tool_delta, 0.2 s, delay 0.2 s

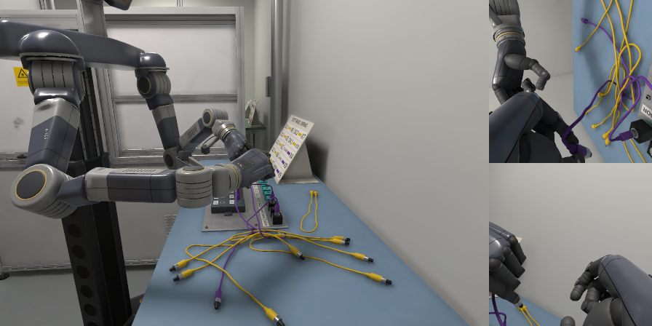R 35 214 665, 32 61 73, 66 -69 29, 10, tips 17 29 106, 17 65 108, 7 44 74, -10 40 66, -21 39 59. L 35 235 780, 78 62 -9, 15 -4 99, 2, tips 15 -34 124, 16 -57 125, 7 -45 63, -10 -42 56, -22 -41 51. Base. Camera 405, 0 26 96, 100 1 0

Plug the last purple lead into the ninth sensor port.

R467452426527462523499t500500501i500500500m500500500r500500500l501500500 L491510525474546469498t503477491i505524489m500501501r500500500l501501501 B500500500
